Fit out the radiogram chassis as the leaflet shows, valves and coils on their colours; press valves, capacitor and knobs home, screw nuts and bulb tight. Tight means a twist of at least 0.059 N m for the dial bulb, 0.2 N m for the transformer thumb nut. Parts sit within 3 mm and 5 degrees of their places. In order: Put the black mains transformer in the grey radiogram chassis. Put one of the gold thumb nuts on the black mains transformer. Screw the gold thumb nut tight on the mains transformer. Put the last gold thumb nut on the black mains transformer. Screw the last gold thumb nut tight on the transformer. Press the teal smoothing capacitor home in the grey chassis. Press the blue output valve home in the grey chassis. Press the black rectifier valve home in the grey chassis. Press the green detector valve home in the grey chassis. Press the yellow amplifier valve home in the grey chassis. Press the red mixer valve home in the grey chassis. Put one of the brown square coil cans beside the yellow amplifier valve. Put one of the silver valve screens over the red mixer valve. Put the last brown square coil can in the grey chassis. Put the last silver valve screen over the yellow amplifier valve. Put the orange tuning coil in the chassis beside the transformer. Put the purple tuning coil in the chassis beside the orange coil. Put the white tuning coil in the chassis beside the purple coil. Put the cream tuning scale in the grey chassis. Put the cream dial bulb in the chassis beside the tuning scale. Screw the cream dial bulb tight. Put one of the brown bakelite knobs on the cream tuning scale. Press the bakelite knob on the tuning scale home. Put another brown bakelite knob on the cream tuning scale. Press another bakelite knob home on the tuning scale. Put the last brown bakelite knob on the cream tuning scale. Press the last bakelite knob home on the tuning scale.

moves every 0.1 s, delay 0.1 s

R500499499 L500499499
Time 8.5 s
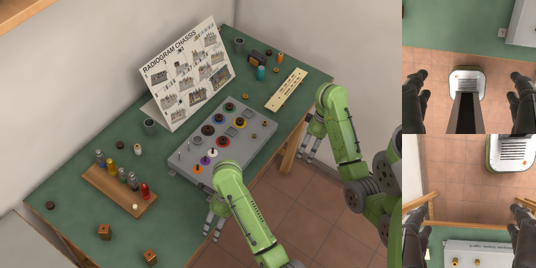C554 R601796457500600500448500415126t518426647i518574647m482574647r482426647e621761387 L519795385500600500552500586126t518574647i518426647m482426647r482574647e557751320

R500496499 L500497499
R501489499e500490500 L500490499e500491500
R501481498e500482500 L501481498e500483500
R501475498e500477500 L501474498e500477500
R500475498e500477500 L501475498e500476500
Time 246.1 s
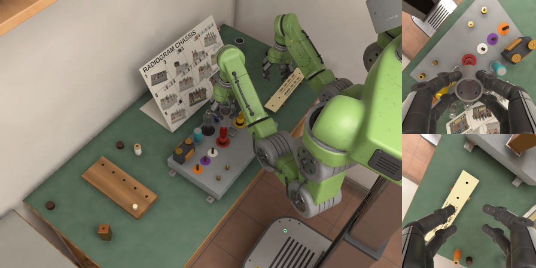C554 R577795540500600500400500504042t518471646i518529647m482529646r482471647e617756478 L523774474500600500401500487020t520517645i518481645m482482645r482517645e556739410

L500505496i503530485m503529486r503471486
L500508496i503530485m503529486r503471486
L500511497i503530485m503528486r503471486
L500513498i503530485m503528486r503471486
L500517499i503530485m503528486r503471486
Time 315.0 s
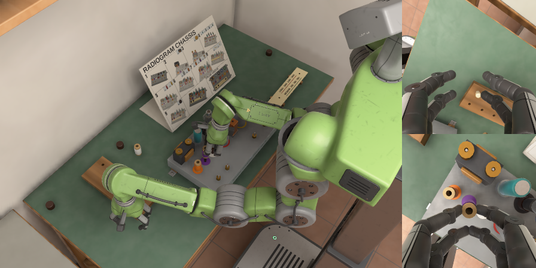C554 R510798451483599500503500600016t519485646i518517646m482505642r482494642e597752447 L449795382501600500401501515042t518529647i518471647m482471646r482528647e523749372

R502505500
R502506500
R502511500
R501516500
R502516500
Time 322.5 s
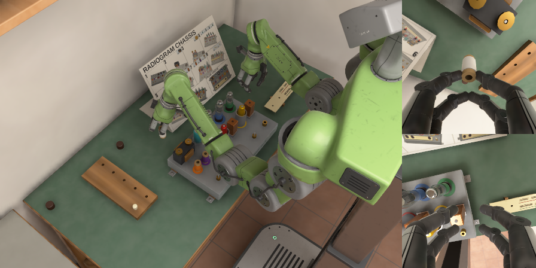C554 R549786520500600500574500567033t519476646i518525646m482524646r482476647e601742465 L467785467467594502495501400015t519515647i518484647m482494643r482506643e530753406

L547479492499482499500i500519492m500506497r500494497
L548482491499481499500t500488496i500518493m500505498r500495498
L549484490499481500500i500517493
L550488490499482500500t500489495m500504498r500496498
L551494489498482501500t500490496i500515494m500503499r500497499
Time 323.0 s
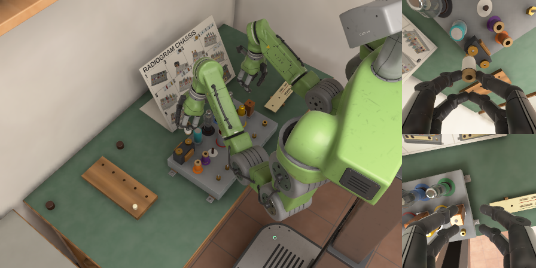C554 R549786520500600500574500567033t519476646i518525646m482524646r482476647e601742465 L491776463468594492526501403016t518515647i518484647m482494643r482506643e541750404

L547506489498483501500i500514495m500501499r500499499
Re499501501 L540520490499486501500e518489485
L529530493499489501500m500502499r500498499e513498488
L517533496i500515494m500503499r500497499e507506492
L508529497500497500500t500489496i500516494m500504499r500496499e503511495
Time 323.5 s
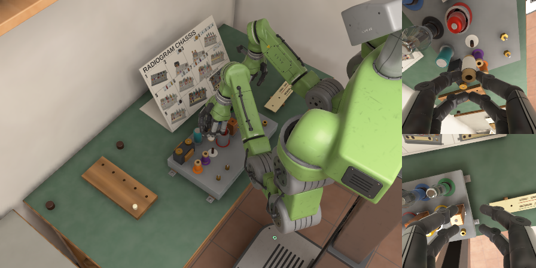C554 R550786519500600500574500567033t519476646i518525646m482524646r482476647e601743465 L509786459468593483546500411016t518515647i518483647m482493643r482507643e549748398

L503520498r500496498
L502511498
L502505499
Lt500490496i501515494m500503499r500498499
Lm500502499
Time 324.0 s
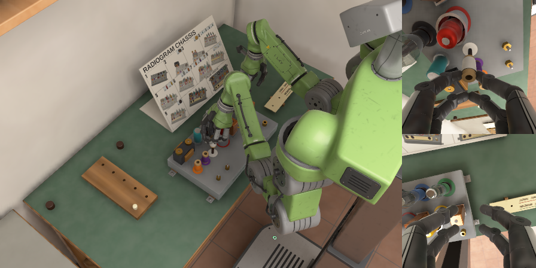C554 R549786520500600500574500567033t519476646i518525646m482524646r482476647e601743465 L509792459468593483547500412016t518516647i518483647m482493643r482506643e550750397

Li501514495
L500500498i501514495
L500502497
L500505497i501515494m500503499r500497499
L500508497
L501508498
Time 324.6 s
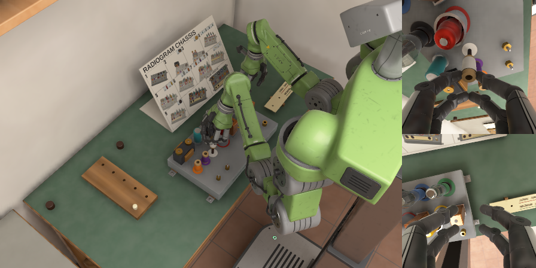C554 R549786520500600500574500567033t519476646i518525646m482524646r482476647e601743465 L509793459468593483547500412016t518516647i518483647m482493643r482507643e550752396

L501507498
L500505499
L500505499
L500508499
L501514499
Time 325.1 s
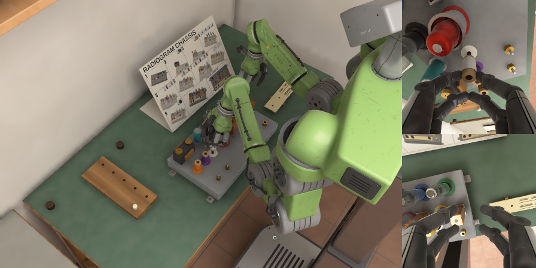C554 R549786520500600500574500567033t519476646i518525646m482524646r482476647e601743465 L509797458468593483547500412016t518516647i518483647m482493643r482507643e550754396

L501517499i501514495m500502499
L501514499
L500509498
L500503498501500500500
hold
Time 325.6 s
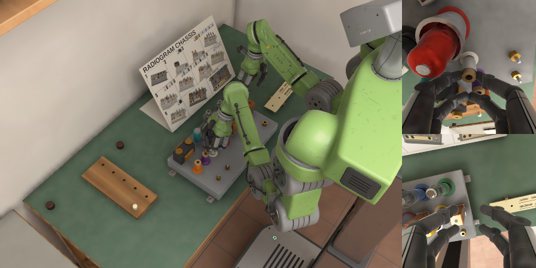C554 R549786520500600500574500567033t519476646i518525646m482524646r482476647e601743465 L509804458468593483547500412016t518515647i518483647m482493643r482506643e550757395

hold
Li501514494
Li501514494
Li501515495
L500501499i501515494m500503498
Lt500489496i501516494m500504498r500496498
Li501516494
Li501516494
Li501516494
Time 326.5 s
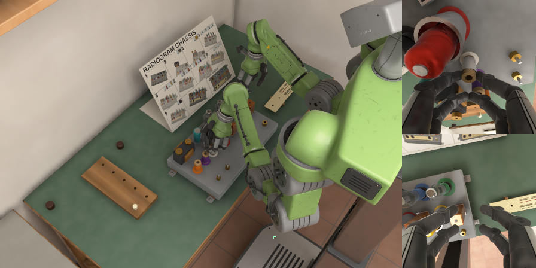C554 R550786519500600500574500567033t519476646i518525646m482524646r482476647e601743465 L509804458469593484547500412016t518515647i518483647m482493643r482506643e550757395

R502500500500502500500t500496500i500503500m500504500r500497500 Lt500492497i501512496m500503499r500497499
R509504505500508500500t500491500i500508500m500509500r500491500 Lt500497499i500504499m500501500r500499500
R518508510500515500500t500486500i500513500m500514500r500486500 Lt500501500i500499500m500499500r500501500
R523510513500519500500t500486500i500514500m500514500r500486500 Lt500501500i500499500m500499500r500501500
R524511514500521500500t500491500m500510500 Lt500502500i500498500m500498500r500502500
R523511514500521500500 L500499499t500502500i500498500m500497500r500503500
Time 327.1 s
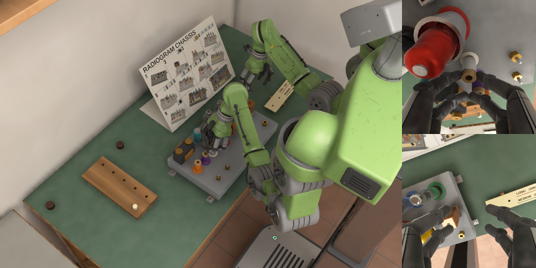C554 R556790524499600499587501550062t519460646i518538646m482538647r482461647e603746465 L509804458469594483547500412020t518517647i518482647m482492643r482508643e550757395

R523511514500520499500 L500496498t500505500i500495500m500493501r500508501
R523510513501520499500 L499482497t500507500i500494500m500488502r500512502
R523511513501520500500 L497468496501499499500t500505500i500496500m500488503r500512503
R522512513501520500500 L490465489502497497500m500491502r500509502
R522513513500520500500 L482473481504495495500
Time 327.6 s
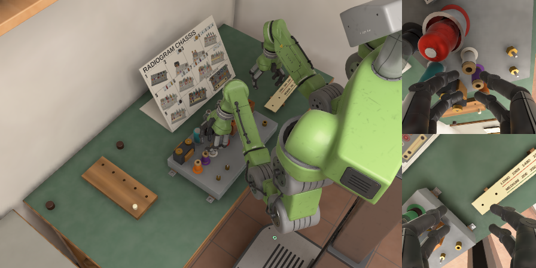C554 R568796532499600499599501516067t519458646i518541646m482542647r482459647e606750467 L509796458469594485547501412033t518525647i518476647m482480646r482520646e549753395

R522513512500520499500 L474485474505493493500
R522514512501520499500 L468494469506491492500m500498500r500502500
R521515511501520499500 L463499463507489491500
R521515511501520500500 L459500460508488490500
R521516511500520500500 L460499461507488489500
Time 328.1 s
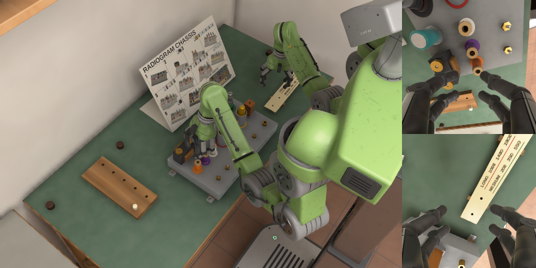C554 R579804539500600500598500480067t519458646i518541646m482542647r482459647e609755469 L494790443484598492560503420033t518525647i518476647m482476646r482524646e544753386

R521516511500520500500 L464500464506490490500e483494491
R521516511501520500500 L471504472505492492500
R521517511501519500500 L479508479503494495500
R517521509501515500500 L489511487501496497500
R513524506501511500500 L495511493
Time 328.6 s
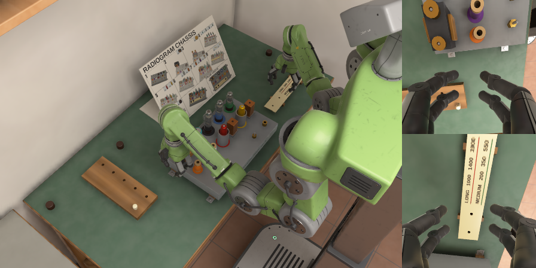C554 R589813545499600500585500448067t519458646i518542646m482542647r482459647e611758472 L479793428500600500572500430033t518525647i518476647m482475646r482525646e538753383

R508523503501506499500 L499508497500499500500
R503518500500503499500 L500503499
R500509499
hold
hold
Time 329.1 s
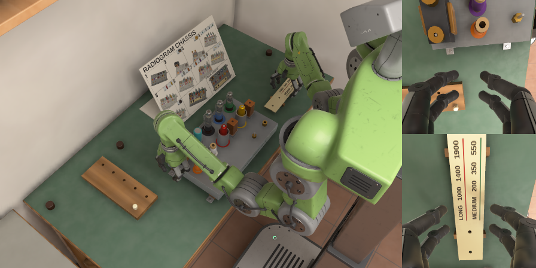C554 R592822547500600499581499441068t519458646i518542646m482542647r482459647e611760472 L478795428500600500573500431033t518525647i518476647m482475646r482525646e538754383

hold
R501505499501500501500
R501512500
R501513499
R501509499
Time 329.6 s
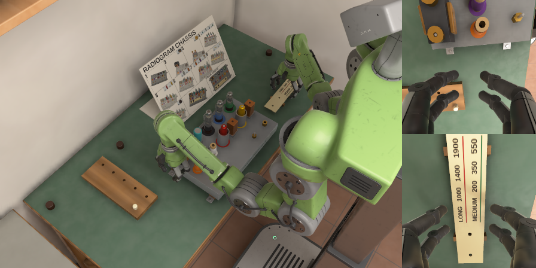C554 R592824547500600500581500441068t519458646i518542646m482542647r482459647e611761472 L478796427500600500572500431033t518525647i518476647m482475646r482525646e538754383

R501504499
hold
R500499499
hold
Rt500503500i500497500m500497500r500503500
Rt500509500i500492500m500492500r500508500
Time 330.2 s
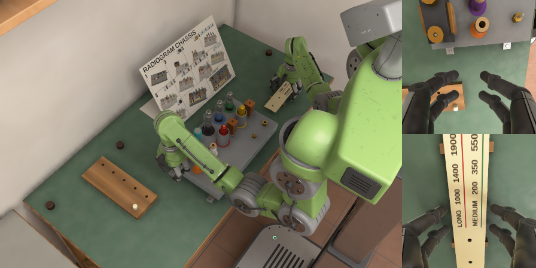C554 R592827547499600500581501441067t519458646i518541646m482542647r482459647e611762472 L478796428500600500572500431033t518525647i518476647m482475646r482525646e538754383

Rt500502500i500497500m500497500r500503500
Rt500505499i500491499m500491499r500509499
Rt500504500i500496500m500496500r500504500
Ri500495500m500495500r500505500
Rt500501500i500497500m500497500r500503500
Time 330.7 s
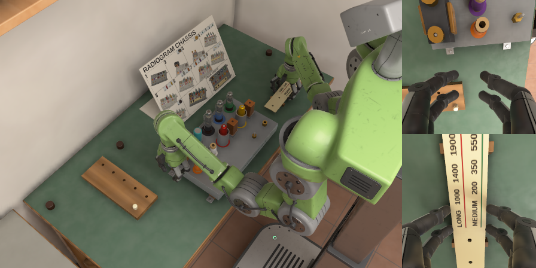C554 R592827547499600500581501441053t519465647i518534646m482535647r482465647e611762472 L478796428500600500572500431033t518525647i518476647m482475646r482525646e538754383

Rt500504500i500491499m500491499r500509499
R500495499t500506499i500489498m500489498r500511498
R499476499
R497454499r500511498
R491443497t500506499
R485442494
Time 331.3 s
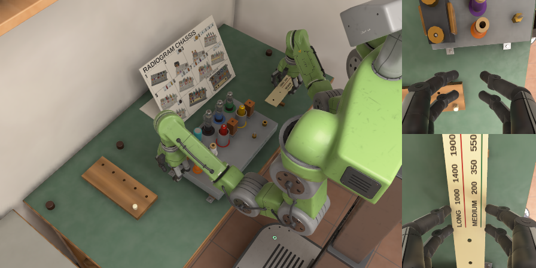C554 R590812547499600501581501441052t519465647i518533646m482533646r482466647e611758472 L478796428500600500572500431033t518525647i518476647m482475646r482525646e538754383

R476446491
R468451489
R460458488
R455465486
R450473484e482481504 Le499501500
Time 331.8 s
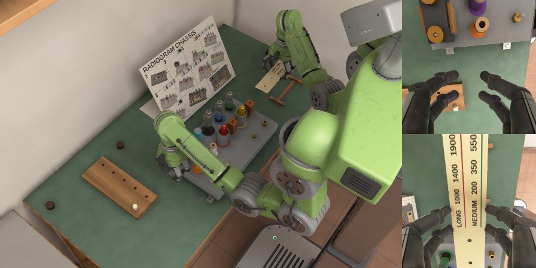C554 R573789541500600501581501441052t519465647i518533646m482533646r482466647e605749474 L478796428500600500572500431033t518525647i518476647m482475646r482525646e538754383

R448479482
R447483480
R447487478
R449488473
R453489467
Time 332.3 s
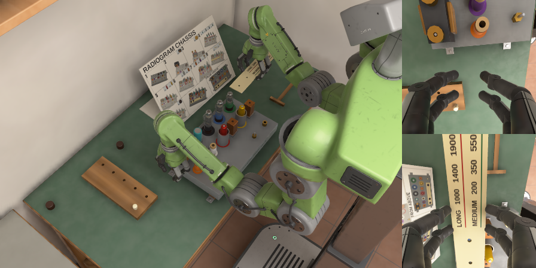C554 R547781531500600501581500441052t519465647i518533646m482533646r482466647e594743474 L478796428500600500573500431033t518525647i518476647m482475646r482525646e538754383

R460490459 L501499499
R466491454
R474492448
R482494444
R490496442
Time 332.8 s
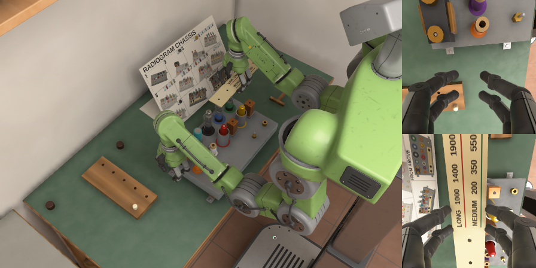C554 R530777507500600501580501441052t519465647i518533646m482533646r482466647e590742465 L478796427500600500572500431033t518525647i518476647m482475646r482525646e538754383

R496497441
R501498441499501500500
R504499441
R505502441
R505507442
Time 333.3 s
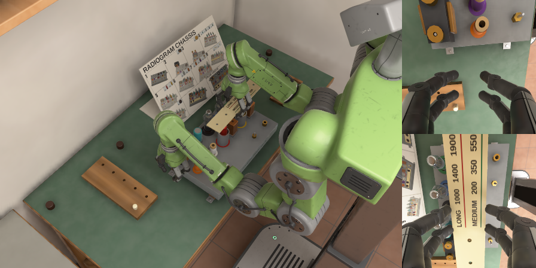C554 R530777477499600501580502440052t519465647i518533646m482533646r482466647e599743453 L478796427501600500573500431033t518525647i518476647m482475646r482525646e538754383

R504517445
R504527450
R504538460499500500500
R504545471
R502543482
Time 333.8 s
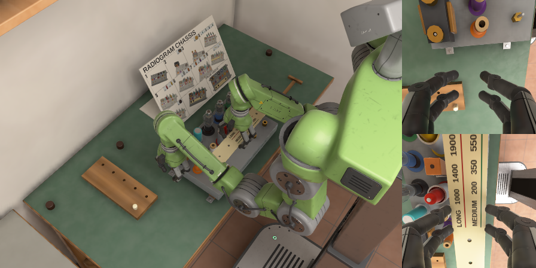C554 R532792454499600501580501440052t519465647i518533646m482533646r482466647e605756447 L478796427500600500572500431033t518525647i518476647m482475646r482525646e538754383

R502538490
R502528496
R502519498
R501508499
hold
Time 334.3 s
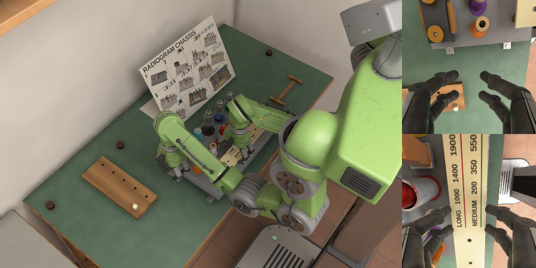C554 R532805451499600501580501440052t519465647i518533646m482533646r482466647e607764447 L478796427500600500572500431033t518525647i518476647m482475646r482525646e538754383

hold
hold
hold
R501500501
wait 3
R501501500501500500500
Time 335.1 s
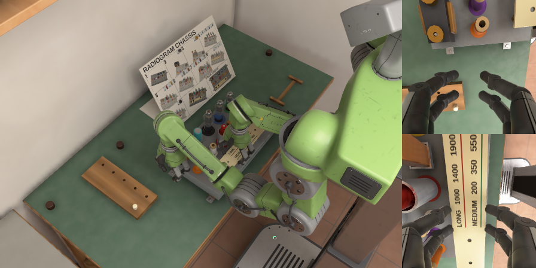C554 R532805452499600500580501440052t519465647i518533646m482533646r482466647e607764447 L478796427500600500572500431033t518525647i518476647m482475646r482525646e538754383

R501503500501501500500
R501505500501501499500
R501506500
R501506500
R501505500
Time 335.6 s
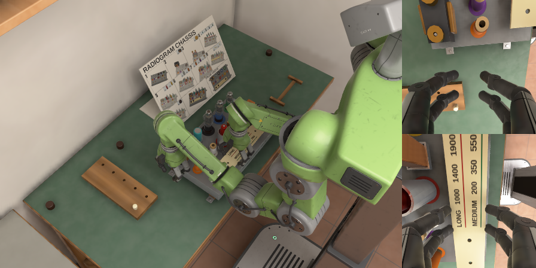C554 R532808452500600502579501439052t519465647i518533646m482533646r482466647e607765447 L478796427500600500572500431033t518525647i518476647m482475646r482525646e538754383

R501504499
R501504499
hold
R501500500
hold
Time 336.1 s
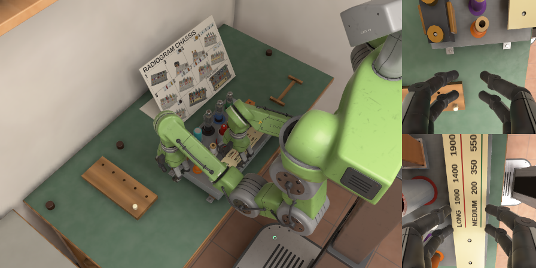C554 R532810452500600502579501439052t519465647i518533646m482533646r482466647e607766447 L478796427500600500572500431033t518525647i518476647m482475646r482525646e538754383

hold
R501503500
R501506500
R501508500
R501507500
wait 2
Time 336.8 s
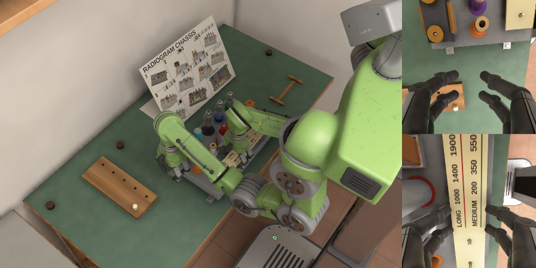C554 R532813452500600502579501439052t519465647i518533646m482533646r482466647e608767447 L478796427500600500573500431033t518525647i518476647m482475646r482525646e538754383

hold
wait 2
R502501500t500503499i500495499m500495499r500505499 L483506489500501500500t500499499i500501499m500501500r500499500
Rt500501500i500499500m500499500r500501500 L466512478500502500500
Rt500499500i500501500m500501500r500499500 L456515472t500499500
R501500500t500499500i500502500m500502500r500499500 L455515472500502501500
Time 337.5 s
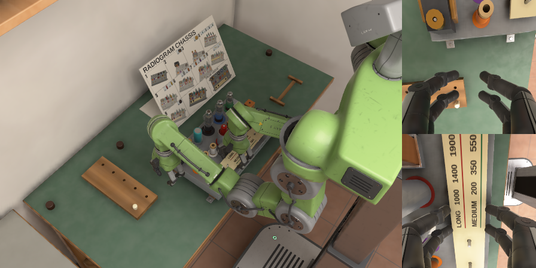C554 R532813452500600502579501439053t519464647i518534646m482534646r482465647e608767447 L470799422501600500571499430031t518524646i518477646m482476646r482524646e532755383

Rt500498500i500503500m500503500r500498500 L455515472500502501500
R501495500t500497500i500503500m500503500r500498500 L457515473500502501500
R501475500t500497500i500504500m500504500r500496500 L461514475500502502500
R500454501i500504500r500497500 L467514478
R499443507500501500500 L475518483500501502500
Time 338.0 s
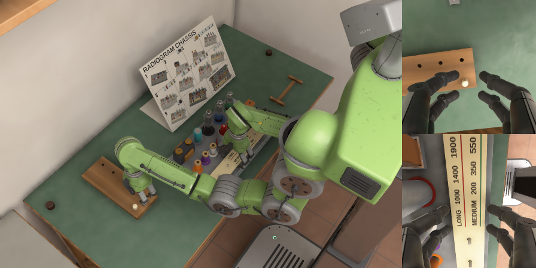C554 R532807452500600502579501439061t519461647i518538646m482538646r482461647e607764447 L448807408501600500569499428031t518523647i518477646m482476646r482524646e518754382

R499444515500502500500 L483521488500501501500
R498450528500504500500m500501500 L492520494
R497459540500505500500 L497514498
R496472550500506499500 L501508500
R496483555500507500500
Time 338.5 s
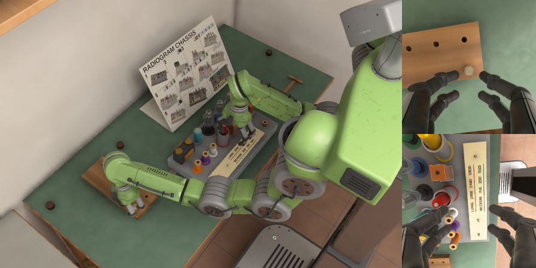C554 R531783465500600501576501435063t519460646i518540646m482540646r482460647e600747450 L441816404501600500568500427031t518523647i518477646m482476646r482524646e515754381

R497490558500507500500
R499493559500507500500
R505495558501508500500e492479519 Le500501500
R514497557501509501500
R525498552501510501500
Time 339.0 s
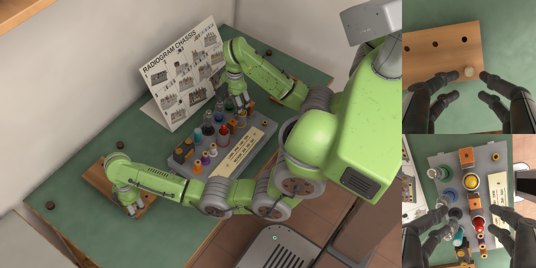C554 R530779494501600500567500425064t519460646i518540646m482540646r482460647e594739460 L441817404500600500568500427031t518523647i518477646m482476646r482524646e515755381

R534499547501510501500
R537500540501510500500
R535503534501509500500
R528510526501507500500
R521517519500505500500
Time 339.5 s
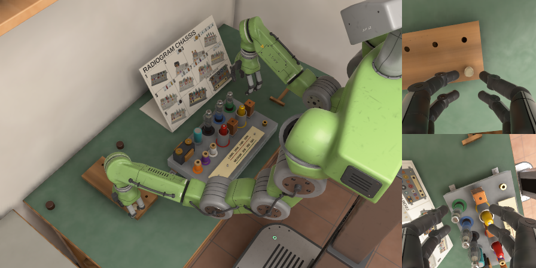C554 R546779516500600500553500415064t519460646i518540646m482540646r482460647e599740465 L442816404500600500568500427031t518523647i518477646m482476646r482524646e515755381

R512519510
R505516504
R502509500
hold
hold
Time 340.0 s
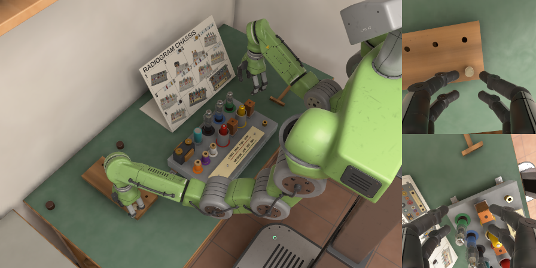C554 R549787520500600500551500414064t519460646i518540646m482540646r482460647e600744465 L441816404500600500568500427031t518523647i518477646m482476646r482524646e515755381

hold
hold
R501500500
L501499500
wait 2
L500506499
L499514498
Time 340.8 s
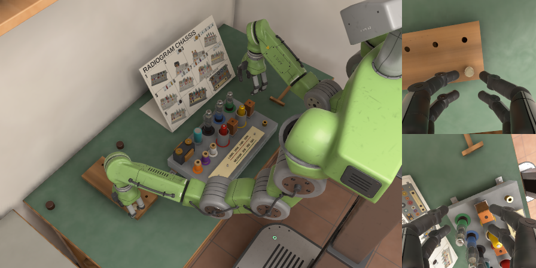C554 R549787520500600500551500414064t519460646i518540646m482540646r482460647e600744465 L441816404500600500568500427031t518523647i518477646m482476646r482524646e515755381

L500516498
L500511499
L501505500
hold
hold
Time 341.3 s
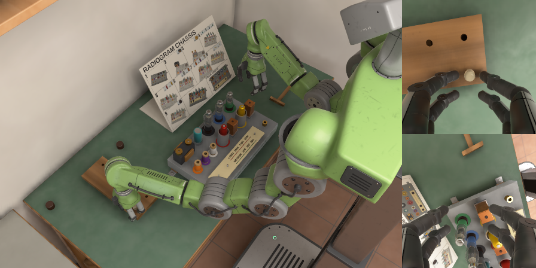C554 R549787520500600500551500414064t519460646i518540646m482540646r482460647e600744465 L441822404500600500568500427031t518523647i518477646m482476646r482524646e515756381

hold
Lt500497500i500502501m500502501r500498501
Lt500491500i500507501m500507501r500492501
Lt500489500i500511500m500512500r500488500
Lt500495499i500508498m500508498r500492498
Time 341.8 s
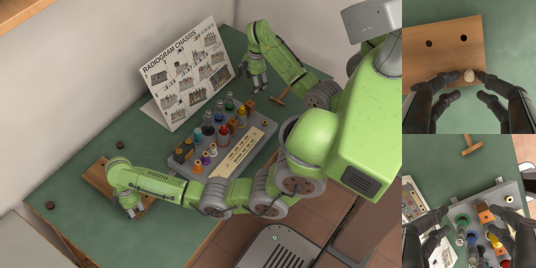C554 R549787520500600500551500414064t519460646i518540646m482540646r482460647e600744465 L441822404500600500568500427021t518517647i518480647m482480647r482519647e515756381

Lt500484492i500524489m500524489r500476489
Lt500475487i500534481m500532481r500468481
L501496500t500474486i500534480m500529482r500471482
L502477501i500535479
L503457504i500535480m500525485r500475485
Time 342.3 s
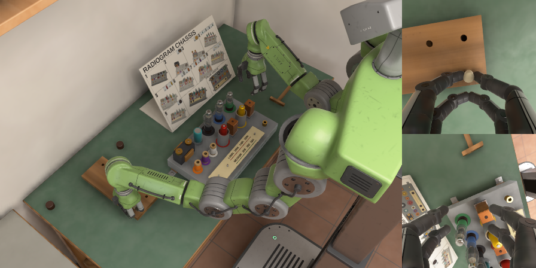C554 R549787520500600500551500414064t519460646i518540646m482540646r482460647e600744465 L441820404500600500568500427010t518512645i518486645m482495642r482505642e515755381

L508447512t500476487i500534480m500524485r500476485
L515451520499501500500i500533481m500523486
L522461531499502500500
L527471539500503499500t500477488i500533482r500477486
L531480543500503499500
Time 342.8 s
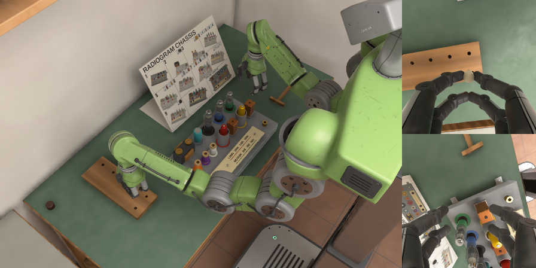C554 R550787520500600500551500414064t519460646i518540646m482540646r482460647e600744465 L449798416499600500566501425010t518512645i518486645m482495642r482505642e519752385

L533485544500503499500
L538487541500503499500i500532482m500522487r500478487
L543488535500503499500
L548490527500503499500
L552491520500503500500
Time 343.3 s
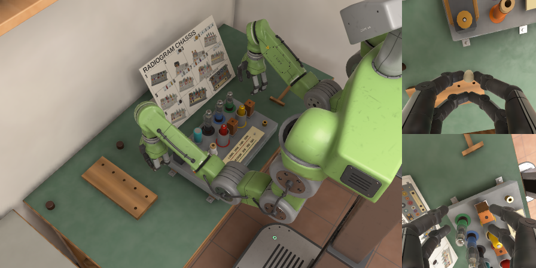C554 R549787520500600500551500414064t519460646i518540646m482540646r482460647e600744465 L468792436499600500562500422010t518512645i518486645m482495642r482505642e527751391

L555493511t500478489i500532483
L556495504501502499500
L557497500501502498500
L557497498500503499500i500531483m500521488
L557497497t501479489r500479488
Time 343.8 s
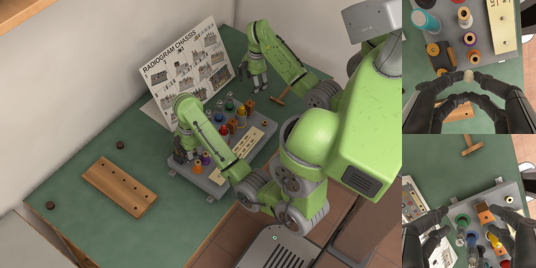C554 R550787520500600500551500414064t519460646i518540646m482540646r482460647e600744465 L496789440499600500559501419010t518512646i518486646m482495642r482505642e544754384

L556497497499502499500
L551498497500502498500i500530484m500520488r500480488
L544500497500502499500
L535508497
L526515498500501499500
